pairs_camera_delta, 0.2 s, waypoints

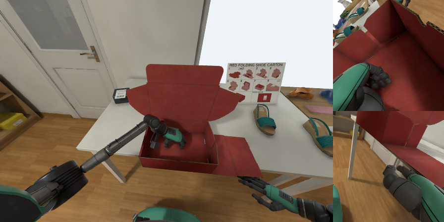R 395 404 504, -41 68 61, -58 -71 40, 42, tips 57 91 69, 27 144 97, 4 153 102, -18 145 98, -39 123 85. L 43 193 610, 2 73 69, -100 1 2, 57, tips 16 -9 124, 21 -81 126, 4 -82 125, -13 -83 121, -28 -85 109. Base. Head 7 39. Camera 1357, -1 -73 -69

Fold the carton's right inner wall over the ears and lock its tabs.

R: position x=+4 y=-33 z=-8 rotation rx=+2.5 ry=-0.7 rz=-3.8 grip=-1 thumb thumb_x=-2 thumb_y=+0 thumb_z=-1 index index_x=+0 index_y=-1 index_z=+0 middle middle_x=+0 middle_y=+0 middle_z=+0 ring ring_x=+0 ring_y=+1 ring_z=-1 little little_x=+0 little_y=+1 little_z=-1 | L: position x=-3 y=+12 z=+9 rotation rx=-0.4 ry=+0.1 rz=+0.0 grip=-3 thumb thumb_x=-1 thumb_y=-3 thumb_z=+0 index index_x=+0 index_y=+0 index_z=+0 middle middle_x=+0 middle_y=+0 middle_z=+0 little little_x=+0 little_y=+0 little_z=+0 | base forward=+0 left=+0 turn_left=+0.0
